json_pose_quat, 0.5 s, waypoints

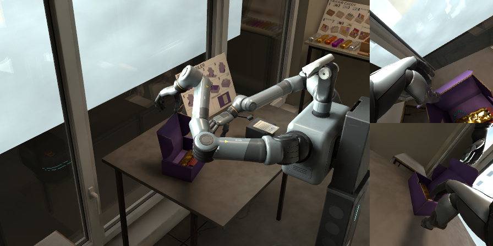R 539 -14 93, 14 38 -91, 31 86 41, 62, tips 17 8 124, 27 86 125, 6 86 125, -16 86 121. L 670 174 301, 4 0 -100, -97 -22 -4, 45, tips 17 -16 124, 26 -78 125, 6 -78 124, -15 -78 121. Camera -402 1477 1263, 51 -68 -53, -80 -60 0
{"right": {"position": [0.539, -0.014, 0.093], "rotation": [0.037, 0.166, 0.964, 0.205], "gripper": 0.062, "thumb": [0.017, 0.008, 0.124], "index": [0.027, 0.086, 0.125], "middle": [0.006, 0.086, 0.125], "ring": [-0.016, 0.086, 0.121]}, "left": {"position": [0.670, 0.174, 0.301], "rotation": [0.014, -0.782, 0.623, -0.014], "gripper": 0.045, "thumb": [0.017, -0.016, 0.124], "index": [0.026, -0.078, 0.125], "middle": [0.006, -0.078, 0.124], "ring": [-0.015, -0.078, 0.121]}}

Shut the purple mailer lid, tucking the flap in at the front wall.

{"right": {"position": [0.539, -0.014, 0.094], "gripper": 0.061, "thumb": [0.017, 0.007, 0.124]}, "left": {"position": [0.698, 0.179, 0.296], "rotation": [0.023, -0.781, 0.623, -0.026], "thumb": [0.017, -0.016, 0.123], "index": [0.027, -0.078, 0.125], "ring": [-0.016, -0.078, 0.121]}}
